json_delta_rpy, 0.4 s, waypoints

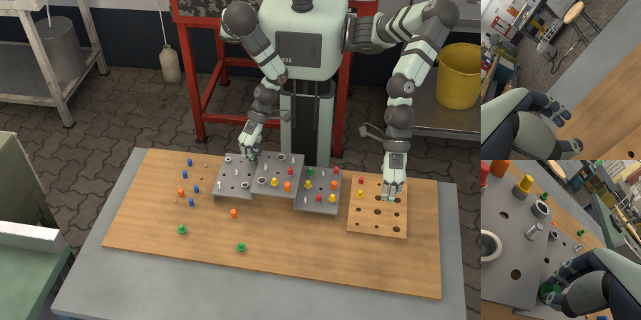R 386 -103 939, 2 0 -100, 91 -42 1, 6, tips 13 28 105, 20 47 105, 5 47 105, -8 35 49. L 571 302 1053, 0 -1 -100, -100 -9 0, 26, tips 12 -19 104, 20 -58 105, 5 -59 105, -8 -34 55. Base. Camera 1514 213 2103, -67 -21 -71, -23 97 -7

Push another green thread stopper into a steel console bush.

{"right": {"position": {"x": -0.9, "y": -0.6, "z": -15.2}, "rotation": {"roll": 0.0, "pitch": 0.4, "yaw": -0.1}, "grip": 0.00, "thumb": {"thumb_x": 0.8, "thumb_y": 9.7, "thumb_z": -2.7}, "index": {"index_x": -0.6, "index_y": -3.0, "index_z": -1.6}, "middle": {"middle_x": -0.2, "middle_y": -3.5, "middle_z": -1.3}, "ring": {"ring_x": 0.0, "ring_y": 0.0, "ring_z": -0.1}}, "left": {"position": {"x": 0.2, "y": 0.0, "z": -0.2}, "thumb": {"thumb_x": 0.2, "thumb_y": -0.1, "thumb_z": 0.0}, "index": {"index_x": 0.0, "index_y": -0.6, "index_z": -0.1}, "middle": {"middle_x": 0.0, "middle_y": 0.6, "middle_z": 0.0}, "ring": {"ring_x": 0.0, "ring_y": 0.0, "ring_z": 0.1}}, "base": {"forward": -0.1, "left": 0.0, "turn_left": 0.0}}
